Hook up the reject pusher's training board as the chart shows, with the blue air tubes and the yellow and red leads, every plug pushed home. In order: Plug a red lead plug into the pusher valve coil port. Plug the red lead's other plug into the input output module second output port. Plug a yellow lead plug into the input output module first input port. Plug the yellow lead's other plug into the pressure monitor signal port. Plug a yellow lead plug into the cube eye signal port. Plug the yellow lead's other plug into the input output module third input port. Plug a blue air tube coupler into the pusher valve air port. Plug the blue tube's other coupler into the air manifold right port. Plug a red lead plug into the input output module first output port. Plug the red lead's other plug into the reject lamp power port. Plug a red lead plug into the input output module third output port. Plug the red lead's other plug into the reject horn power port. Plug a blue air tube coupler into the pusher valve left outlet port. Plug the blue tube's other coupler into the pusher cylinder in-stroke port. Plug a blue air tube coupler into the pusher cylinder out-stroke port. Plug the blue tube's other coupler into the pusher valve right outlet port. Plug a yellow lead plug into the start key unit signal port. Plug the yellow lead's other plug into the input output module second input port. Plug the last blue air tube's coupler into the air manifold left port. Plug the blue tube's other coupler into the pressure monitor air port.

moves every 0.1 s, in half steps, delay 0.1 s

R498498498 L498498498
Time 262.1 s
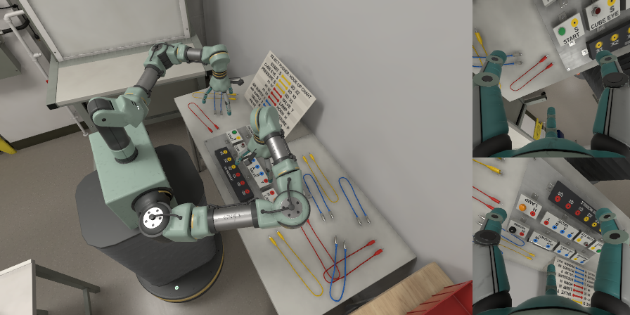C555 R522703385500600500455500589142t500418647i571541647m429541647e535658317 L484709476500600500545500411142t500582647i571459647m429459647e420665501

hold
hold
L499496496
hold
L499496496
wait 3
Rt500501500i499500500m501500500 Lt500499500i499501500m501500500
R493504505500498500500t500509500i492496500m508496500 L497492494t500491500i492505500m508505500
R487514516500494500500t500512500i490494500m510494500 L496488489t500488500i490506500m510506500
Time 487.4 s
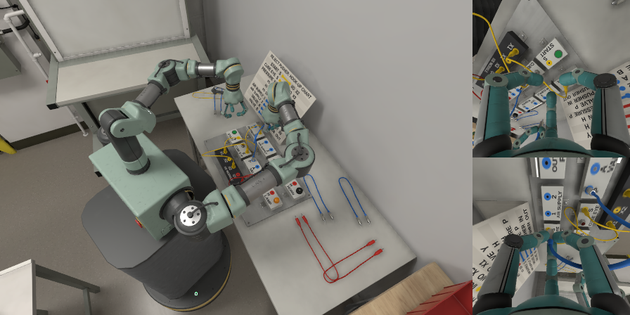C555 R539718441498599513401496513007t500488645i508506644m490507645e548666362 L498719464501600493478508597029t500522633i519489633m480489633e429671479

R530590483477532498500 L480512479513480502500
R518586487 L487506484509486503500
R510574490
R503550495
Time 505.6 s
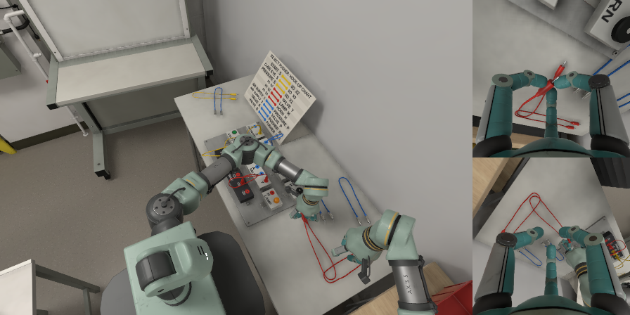C555 R582699302486599509438484577030t500477647i520512647m480512646e580657229 L569746350504600498516501599012t500514631i514493632m490495630e508688390

R529532538516568558500 L506472489483468483500
R527534542510566561500 L504482487481464481500i492506494
R526538544507564564500 L506488489479462481500
R522542545503560564500 L506494487476460480500
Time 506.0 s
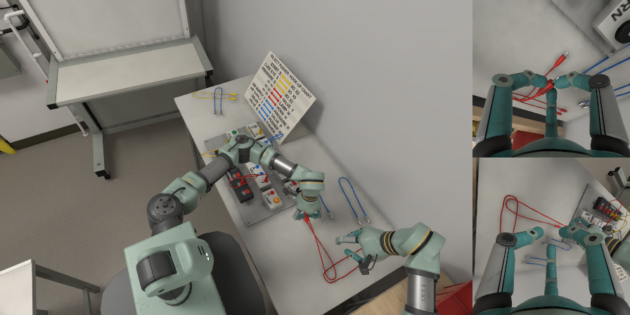C555 R586705309461588527481463591030t500477647i520512647m480512646e582671230 L570742348514598490499510599012t500514631i514493632m490495630e504690393

R520546547499556567500 L506496489472460480500
R515552550495552568500 L506500487470458481500
R511560555493548568500 L506504489468458481500
R504570560491540564500 L506508489467458483500
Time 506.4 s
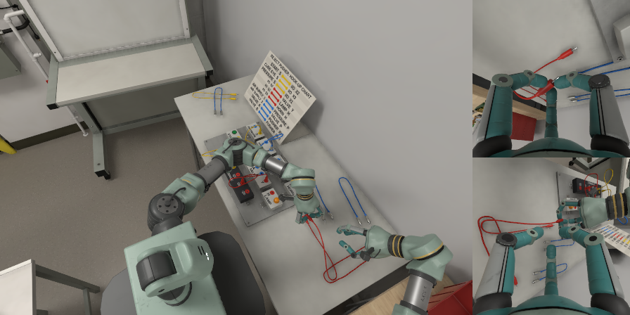C555 R589712318442569542525466591030t500477647i520512647m480512646e581684237 L572741346529594480478526594012t500514631i514493631m490495630e498698395

R495578564492534558500 L506510489467460483500m503497500
R482582564493522542500 L505508491471466487500e466568492
R471580558496514525500 L503508491476474490500i491506493e472556491
R467566544498506511500 L501504494485484494500
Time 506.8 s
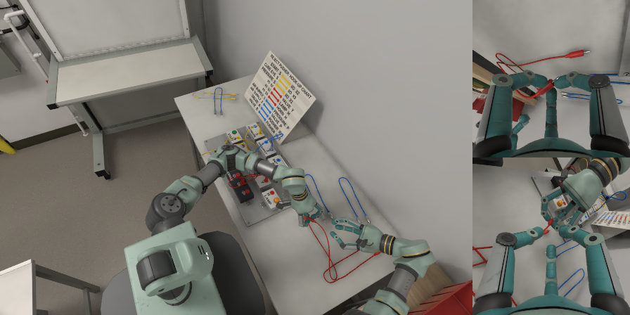C555 R589725329431551551550482585030t500477647i520512647m480512646e577693249 L574743344542586472461545581012t500514631i514493631m490494631e491709396

R469550530 L501500494491492495500
R476530516
R485514507
hold
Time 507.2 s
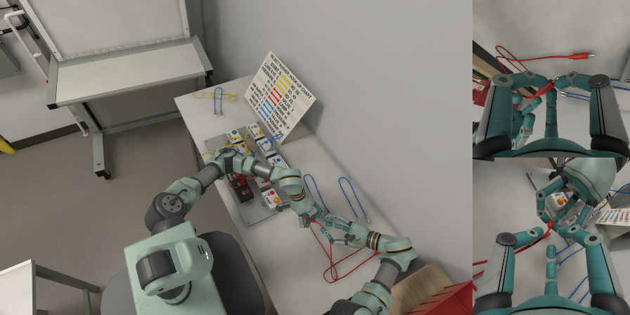C555 R585734335430549552552485584030t500477647i520512647m480512646e574699256 L574744343545584469458550576012t500514631i514493631m489494631e489714395

hold
R495498497 L498498498
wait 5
R493494493
hold
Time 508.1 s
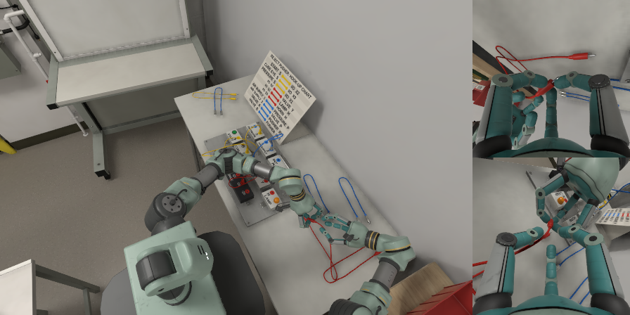C555 R584734335430549552552484584030t500477647i520512647m480512646e574699256 L574744343545584469458550576012t500514631i514493631m489494631e489714395

R493496493
hold
hold
hold
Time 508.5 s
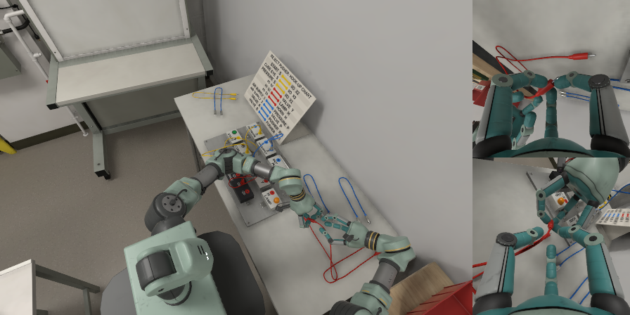C555 R584734335430549552552484584030t500477647i520512647m480512646e574700255 L574744343545584469458550576012t500514631i514493631m489494631e489714395

R493500493485520517500
R490502490467538532500
R488504490445552548500
R485504496438552553500
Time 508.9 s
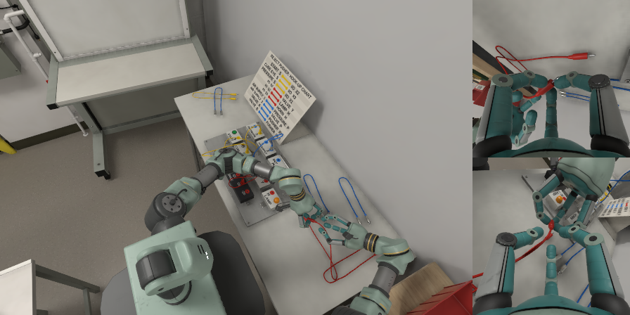C555 R583734334432548555562499578030t500477647i520512647m480512646e574703252 L574744343545584469458550576012t500514631i514493631m489494631e489714395

R481506507451538543500
R476512516473520523500
R474512517496502503500
R476512514514490489500
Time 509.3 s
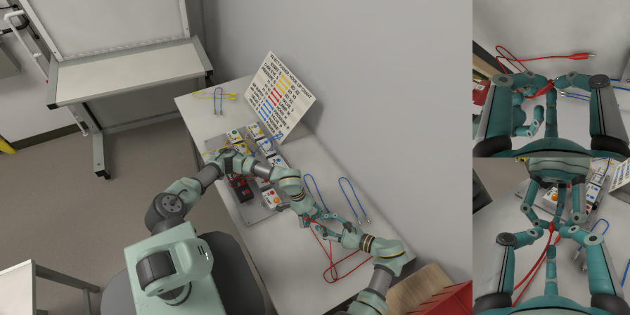C555 R581736336433548556573532560030t500477647i520512647m480512646e574706249 L574744343545584469458550576012t500514631i514493631m489494631e489714395

R481508509534476472500 Lt500499499i491507493
R483506507550466459500
R485504507557460452500e492510514
R485504507553464456500
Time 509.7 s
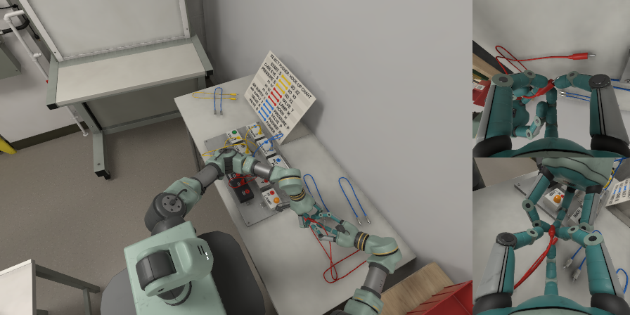C555 R578738338433548557567508574030t500477647i519511646m480512646e573708250 L574744343545584469458550576012t500514631i514493631m489495631e489714395

R487502506537474469500
R489502504t500504500i497498500m503498500
R492500501t500512500i491494500m510494500
Rt500507500i495497500m506497500
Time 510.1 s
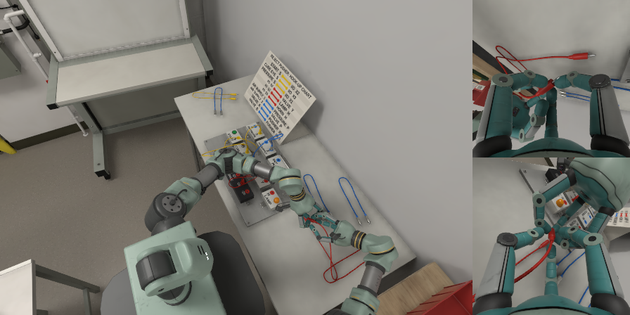C555 R577739339433547557555481581026t500480647i518510646m482511647e572710250 L574744343545584469458550576012t500514631i514493631m489495631e489714395

Rt500508496i490494495m510494495
Rt500503500i497499500m503498500
Rt500507497i492495496m508495496
Rt500516492i480489487m519489488
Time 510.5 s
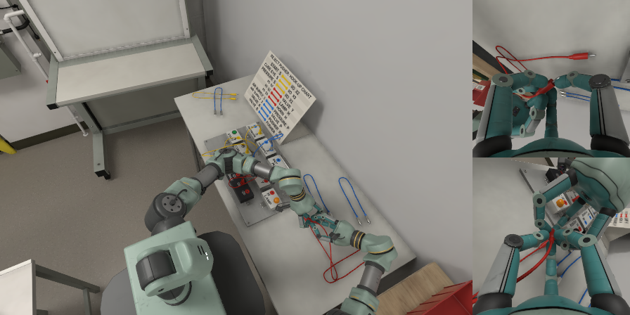C555 R576739339433547557555481581010t500488646i512507646m489507646e572711251 L574744343545584469458550576012t500515631i514494631m489495631e489714395

Rt500524484i470483475m530483475 Lt500497499i490506493
Rt500519489i475486482m524487482 Lt500497498i490507492
Rt500512493i483490488m516492489 Lm504497499
Ri482490488m517492489
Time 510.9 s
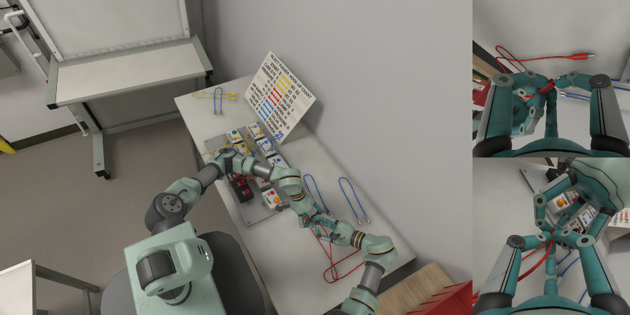C555 R577739339433547557555481581003t500492644i509505644m492504644e572711250 L574744343545584469458550576012t500515631i514494631m489494631e489714395

hold
hold
Lt500498499i495503497m502499499
Lt500499500i499500500m501500500
Rt500511493i483491488m517493489 Lt500502500i501499500m499499500
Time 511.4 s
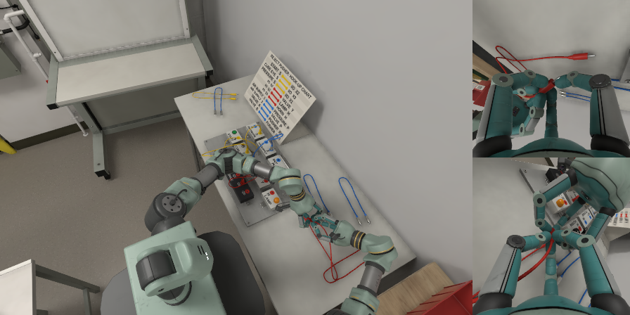C555 R576739339433547557555481581003t500491644i509505644m492504644e572711250 L574744343545584469458550576012t500515631i514494631m489495631e489714395

Lt500503500i502499500m497498500
Lt500504499i503499499m496497500
Rt500512493i482491488 Lt500506500i504497500m493495500
Lt500505501i504496501m494496501
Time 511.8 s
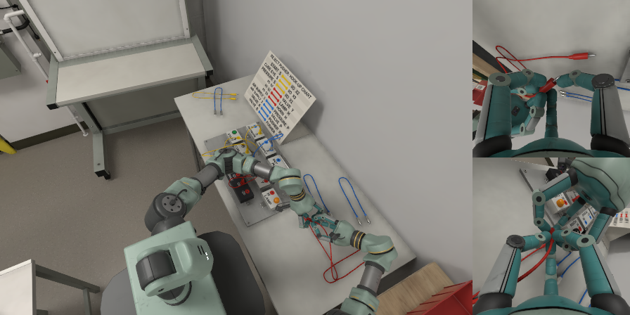C555 R576739339433547557555481581003t500491644i509505644m492504644e572711251 L574744343545584469458550576020t500519631i517493631m486493631e489714395

Lt500502501i502497501
Li500498501
hold
R501494494 L494500501
R508490488 L487504506
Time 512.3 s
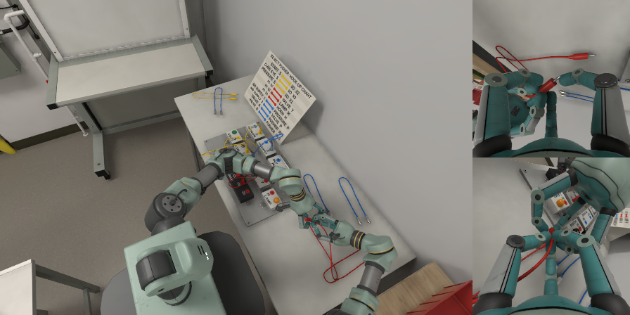C555 R576739339433547557555481581003t500491644i509505644m492504644e572711251 L574744343545584469458550576028t500522632i519489632m481489632e489714395

R523480478 L478508516
R539470465m518494489 L469510521
R559466455497502494500 L470502523508510501500
R577470450490504490500 L477486518520528501500
